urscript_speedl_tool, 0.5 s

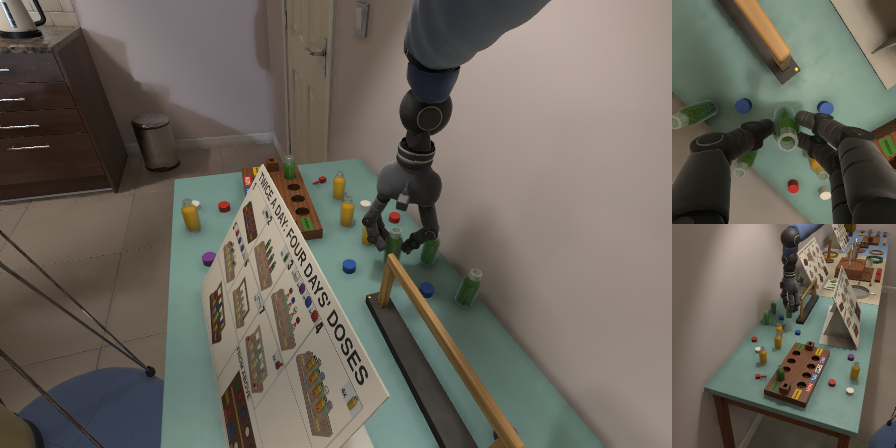R 145 429 492, 0 100 0, -93 0 37, 25, tips 0 -24 176, 15 24 178, -15 22 177. Camera 543, 4 62 78, 100 -6 0

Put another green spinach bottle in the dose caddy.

speedl(in_tool([-0.110, 0.208, -0.015, -0.01, 0.01, -0.21]), a=5)
rq_move(238)
set_thumb([0.000, 0.000, 0.000])
set_index([0.000, 0.000, 0.000])
set_middle([0.000, 0.000, 0.000])
